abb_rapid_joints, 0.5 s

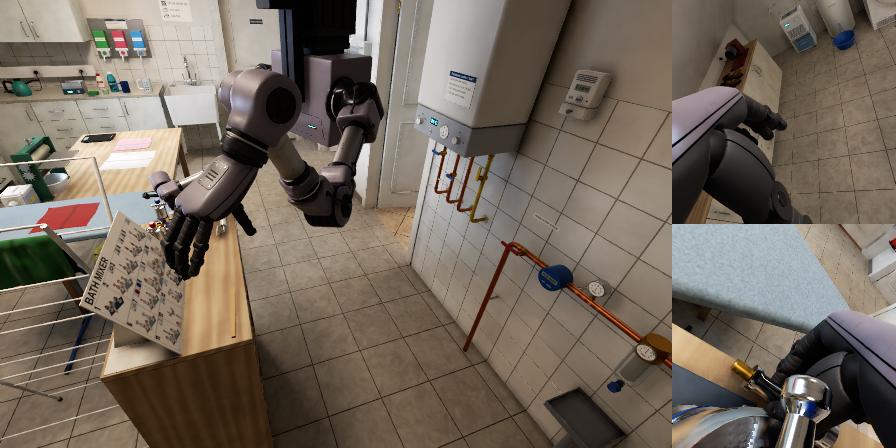R joints 14 23 60 1 -93 111, 377 -539 19, -1 21 -98, -54 -82 -17, 13, tips 15 34 124, 22 61 126, 5 61 125, -11 40 65, -27 38 58. L joints 57 26 95 27 -115 3, 593 425 530, 0 0 -100, -100 0 0, 96, tips 15 12 123, 26 -105 124, 5 -106 125, -16 -106 122, -40 -102 103. Torso joints 765. Base. Camera 732 817 831, -59 -58 -57, -72 70 3
T_ROB_R: MoveAbsJ [13.6,23.2,60.4,0.5,-92.7,110.9], vmax, fine, tool0;
T_ROB_R: g_MoveTo 12.7;
T_ROB_R: Set_thumb [14.9,33.7,124.4];
T_ROB_R: Set_index [21.7,61.4,125.5];
T_ROB_R: Set_middle [5.0,61.4,125.5];
T_ROB_R: Set_ring [-11.3,40.2,64.8];
T_ROB_R: Set_little [-27.1,37.6,58.2];
T_ROB_L: MoveAbsJ [56.9,26.4,95.2,27.4,-114.5,2.5], vmax, fine, tool0;
T_ROB_L: g_MoveTo 96.0;
T_ROB_L: Set_thumb [15.0,12.0,123.1];
T_ROB_L: Set_index [25.9,-105.4,124.4];
T_ROB_L: Set_middle [5.0,-106.2,125.3];
T_ROB_L: Set_ring [-16.1,-106.3,121.7];
T_ROB_L: Set_little [-39.7,-102.0,103.2];
Set_torso [764.5];
Set_base [0.0,0.0,0.0];

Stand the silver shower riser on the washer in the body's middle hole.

T_ROB_R: MoveAbsJ [11.6,24.9,68.2,-1.1,-98.0,103.0], vmax, fine, tool0;
T_ROB_R: g_MoveTo 0.3;
T_ROB_R: Set_thumb [18.9,67.1,108.4];
T_ROB_R: Set_index [19.7,42.5,117.5];
T_ROB_R: Set_middle [5.0,43.5,116.4];
T_ROB_R: Set_ring [-11.4,40.2,59.3];
T_ROB_R: Set_little [-27.1,37.6,54.7];
T_ROB_L: Set_thumb [15.0,11.9,123.1];
Set_base [-0.1,0.1,0.0];
